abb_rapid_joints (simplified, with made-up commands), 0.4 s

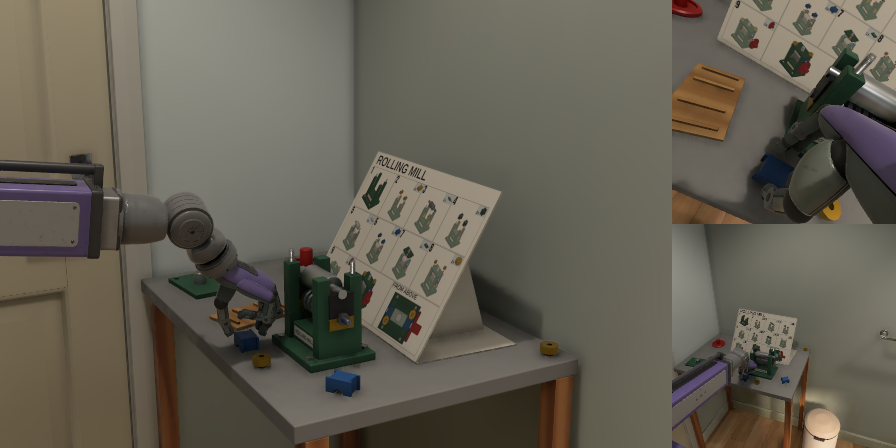R joints -1 83 8 13 -49 -2, 634 68 36, -6 20 -98, 100 3 -5, 38, tips 15 21 122, 24 74 123, 6 74 123, -9 31 78, -18 33 70. Torso joints 618. Base. Camera 265 -1266 555, 36 90 -25, 93 -37 -1
MoveAbsJ [-1.0,82.7,7.9,13.1,-48.8,-2.0], v10, fine, tool0;
g_MoveTo 38.1;
Set_thumb [15.2,20.9,122.0];
Set_index [23.6,74.1,123.4];
Set_middle [6.2,73.9,123.0];
Set_ring [-8.9,31.1,78.4];
Set_little [-18.3,32.5,69.9];
Set_torso [617.8];
Set_base [0.0,0.0,0.0];

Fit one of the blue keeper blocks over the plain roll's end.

MoveAbsJ [-1.2,81.5,8.6,13.2,-47.6,-2.0], v30, fine, tool0;
g_MoveTo 38.2;
Set_thumb [15.0,20.9,122.2];
Set_index [23.6,73.4,123.1];
Set_middle [6.1,74.2,122.8];
Set_ring [-8.9,31.1,77.6];
Set_little [-17.9,32.8,70.5];
